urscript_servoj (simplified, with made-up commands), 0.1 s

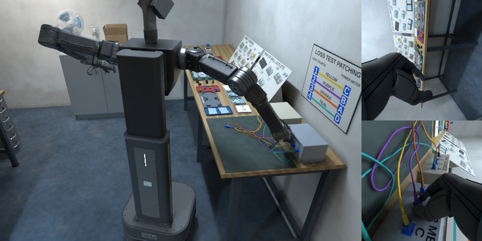R joints 86 133 -147 73 36 44 -15, 22 -701 54, 28 -67 -69, 93 37 2, 0, tips 15 32 103, 14 49 106, 6 37 53, -9 36 47, -18 35 43. L joints 51 128 -87 138 0 17 14, 311 390 217, 70 18 -69, -25 97 -1, 13, tips 12 -22 104, 13 -58 106, 5 -37 62, -8 -34 56, -18 -33 50. Torso joints 761. Base. Camera -1170 -445 836, 83 21 -52, 24 -97 -1
right: servoj([1.5095, 2.3229, -2.5608, 1.2690, 0.6222, 0.7691, -0.2658])
right: rq_move(255)
right: set_thumb([0.015, 0.032, 0.103])
right: set_index([0.014, 0.049, 0.106])
right: set_middle([0.006, 0.037, 0.053])
right: set_ring([-0.009, 0.036, 0.047])
right: set_little([-0.018, 0.035, 0.043])
left: servoj([0.8844, 2.2414, -1.5209, 2.4035, -0.0057, 0.2929, 0.2357])
left: rq_move(213)
left: set_thumb([0.012, -0.022, 0.104])
left: set_index([0.013, -0.058, 0.106])
left: set_middle([0.005, -0.037, 0.062])
left: set_ring([-0.008, -0.034, 0.056])
left: set_little([-0.018, -0.033, 0.050])
set_torso([0.761])
set_base([0.000, 0.000, 0.0000])

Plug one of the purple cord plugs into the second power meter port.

right: servoj([1.5069, 2.3398, -2.5536, 1.2913, 0.6247, 0.7537, -0.2815])
right: set_thumb([0.016, 0.061, 0.088])
right: set_index([0.020, 0.017, 0.087])
right: set_ring([-0.009, 0.036, 0.048])
left: servoj([0.8837, 2.2422, -1.5195, 2.4049, -0.0057, 0.2919, 0.2363])
left: set_thumb([0.012, -0.022, 0.105])
left: set_ring([-0.008, -0.034, 0.055])
set_base([0.000, 0.000, 0.0001])
